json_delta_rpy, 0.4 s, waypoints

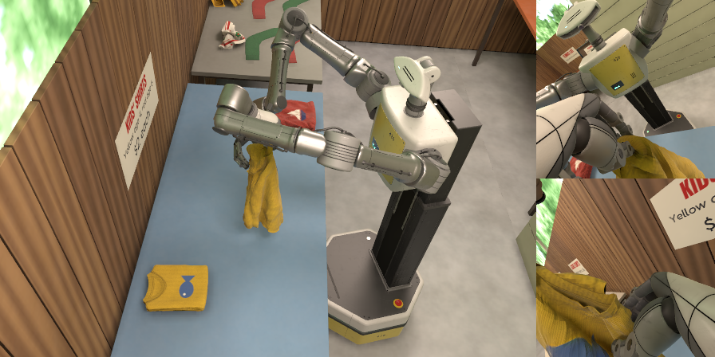R 604 -41 363, -11 92 -37, 99 12 0, 29, tips 15 28 134, 25 73 135, 7 73 136, -12 73 132. L 571 26 500, -1 0 -100, 99 15 -1, 0, tips 19 -52 131, 26 -64 137, 5 -58 135, -11 -53 132. Base. Camera 877 1109 1590, -19 -64 -74, -97 23 4

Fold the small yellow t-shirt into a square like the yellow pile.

{"right": {"position": {"x": 0.0, "y": -0.1, "z": 0.0}, "grip": 0.11, "thumb": {"thumb_x": 1.9, "thumb_y": 16.8, "thumb_z": -3.9}, "index": {"index_x": -1.6, "index_y": -9.9, "index_z": -2.6}, "middle": {"middle_x": 0.0, "middle_y": -5.7, "middle_z": -1.6}, "ring": {"ring_x": 0.0, "ring_y": -5.7, "ring_z": 0.0}}, "left": {"position": {"x": -0.1, "y": 0.0, "z": 0.2}, "thumb": {"thumb_x": 3.8, "thumb_y": -32.8, "thumb_z": -21.6}, "index": {"index_x": -5.9, "index_y": 30.5, "index_z": -14.7}, "middle": {"middle_x": 0.6, "middle_y": 13.4, "middle_z": -7.1}, "ring": {"ring_x": 0.0, "ring_y": 0.2, "ring_z": -0.1}}, "base": {"forward": 0.0, "left": 0.2, "turn_left": 0.0}}
